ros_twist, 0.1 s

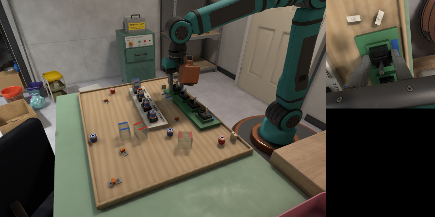R 678 83 885, 0 0 -100, -96 -29 0, 40. Camera 816 833 1263, -9 -84 -54, -99 11 0

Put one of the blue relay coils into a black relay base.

twist: {linear: {x: -0.002, y: -0.004, z: 0.049}, angular: {x: 0.00, y: 0.00, z: 0.00}}
gripper: {position: 0.040}
